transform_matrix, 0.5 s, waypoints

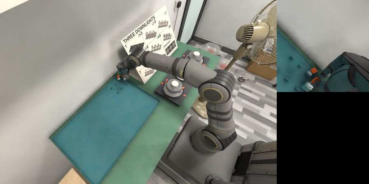R 603 -12 111, 0 0 -100, 100 -2 0, 0, tips 13 34 104, 14 47 105, 6 37 53. Base. Camera 238 287 688, 34 -38 -86, -80 -60 -5
matrix: 0.020 1.000 -0.001 0.603 1.000 -0.020 -0.002 -0.012 -0.002 -0.001 -1.000 0.111; gripper: 0.000; thumb: 0.013 0.034 0.104; index: 0.014 0.047 0.105; middle: 0.006 0.037 0.053
base: 0.000 0.000 0.000

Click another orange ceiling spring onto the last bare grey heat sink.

matrix: 0.020 1.000 0.006 0.489 1.000 -0.020 -0.002 -0.014 -0.002 0.006 -1.000 0.154; gripper: 0.001; thumb: 0.015 0.043 0.100; index: 0.015 0.038 0.102; middle: 0.006 0.038 0.053
